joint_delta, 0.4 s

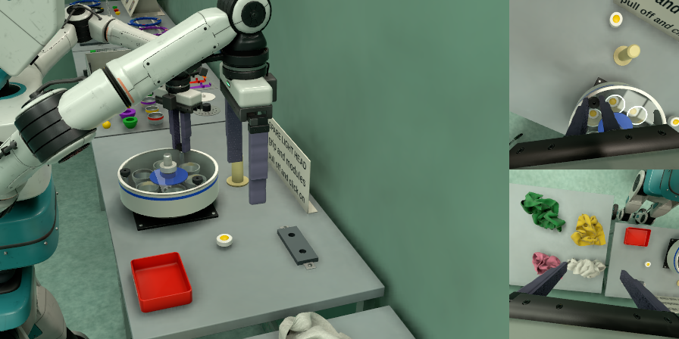R joints 145 44 -126 58 -61 115 -172, 462 -423 403, 0 0 -100, 0 100 0, 128. L joints 119 52 -121 101 -74 80 81, 465 285 122, 0 0 -100, 61 -79 0, 25. Torso joints 365. Camera 246 -1251 866, 24 85 -47, 96 -27 0

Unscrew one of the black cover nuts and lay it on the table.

R500500500501500500501500 L526488462498519480999490
